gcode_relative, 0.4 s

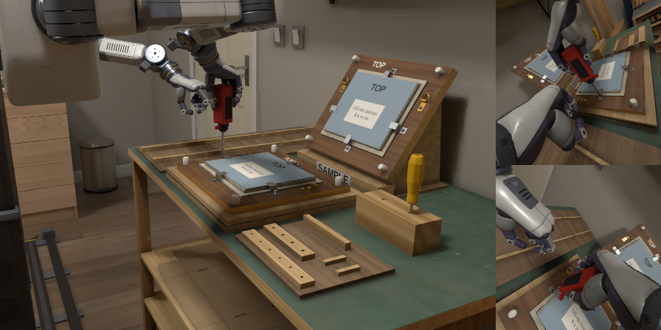R 498 149 214, 1 -6 -100, 90 43 -2, 35, tips 16 21 124, 22 71 125, 5 72 125, -13 71 121, -27 68 110. L 470 270 161, 9 -24 -97, -63 74 -24, 5, tips 17 -33 106, 18 -61 108, 6 -43 74, -9 -40 65, -22 -39 59. Base. Camera -81 -1177 493, 43 85 -30, 89 -45 0

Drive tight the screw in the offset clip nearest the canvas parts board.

T1 G91 G1 X0.0 Y0.2 Z-2.3 A0.0 B0.0 C0.0 S20.2
T2 G91 G1 X0.0 Y0.0 Z0.0 A0.0 B0.0 C0.0 S4.7
